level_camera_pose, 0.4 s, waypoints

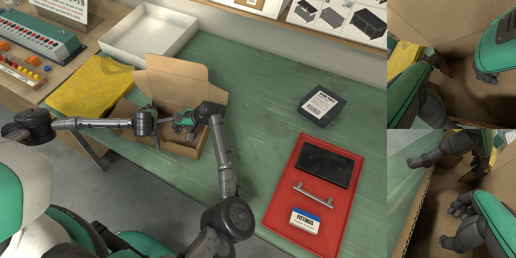R -76 814 522, 0 100 0, -84 0 54, 44, tips 15 17 125, 21 76 125, 4 77 125, -13 77 121, -28 79 109. L -182 788 524, 0 100 -1, 18 -1 -98, 96, tips 15 37 106, 20 -131 106, 5 -129 109, -13 -131 104, -31 -125 84. Base. Camera 838, -5 83 56, 100 6 0
R481703381500600500416500554044t500500500i500500500m500500500r500500500l500500500 L455697381500600499518499402096t500500500i500500500m500500500r500500500l500500500 B500500500

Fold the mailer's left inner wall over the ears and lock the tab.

R481706381500600500416499554043 L451695381500600499501499400096t499500501i499502501m501499499
